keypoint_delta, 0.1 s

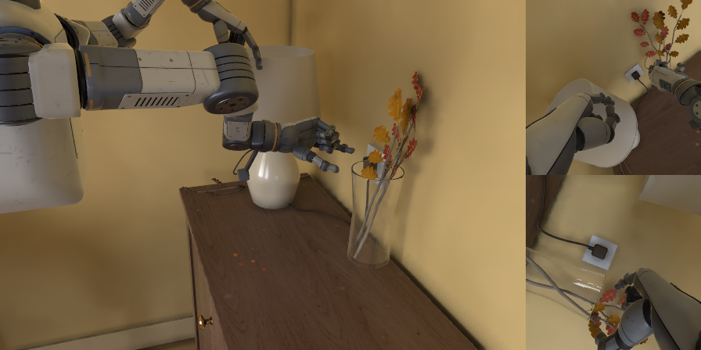R 161 351 870, 86 28 -42, 46 -8 88, 51, tips 16 4 122, 15 98 125, 6 43 74, -10 40 66, -21 39 60. L -72 188 1021, -1 100 -2, -97 -2 -24, 0, tips 33 -78 95, 29 -109 121, 6 -40 64, -10 -38 59, -22 -37 55. Camera 599, 0 41 91, 100 0 0

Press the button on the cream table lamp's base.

R461484483488505481507504514t500485502i500507499m500500499r500500500l500500500 L473542497495500496495500495t500500500i500500500m500501500r500500501l500500501
